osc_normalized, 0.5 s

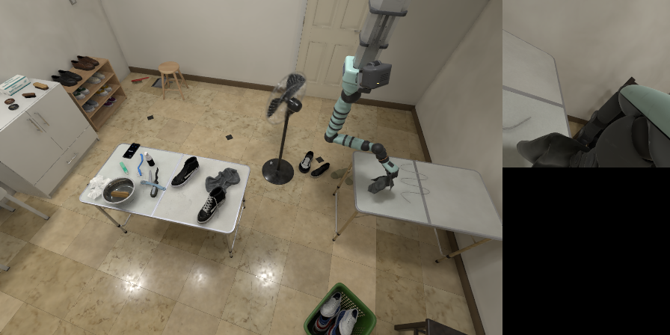R 195 418 231, 13 23 -96, 46 85 26, 3, tips 17 37 125, 21 56 126, 5 54 124, -12 43 56, -28 40 51. Base. Camera 1332 -313 1563, -58 -13 -80, -24 97 1

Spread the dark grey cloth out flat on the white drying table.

[-0.720, 0.110, -0.260, -0.011, 0.002, 0.238, 1.00, 0.000, 0.000, 0.000, 0.000, -0.006, -0.001, 0.000, -0.008, 0.003, 0.000, 0.000, 0.000, 0.000, 0.000, 0.000, 0.000, 0.000, 0.000]
